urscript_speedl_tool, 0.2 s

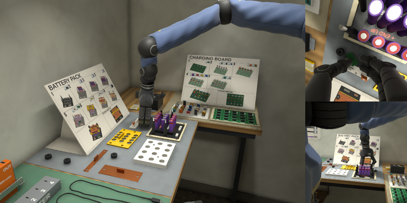R -34 492 1054, -8 98 21, 0 21 -98, 19, tips 0 -22 177, 15 19 177, -15 21 178. Base. Camera 1320, 0 35 94, 100 -1 0

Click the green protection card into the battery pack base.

speedl(in_tool([0.001, 0.018, 0.002, 0.01, 0.09, 0.31]), a=5)
rq_move(214)
set_thumb([0.000, 0.000, 0.000])
set_index([0.000, 0.008, 0.005])
set_middle([0.000, 0.000, 0.000])
set_base([0.000, 0.000, 0.00])
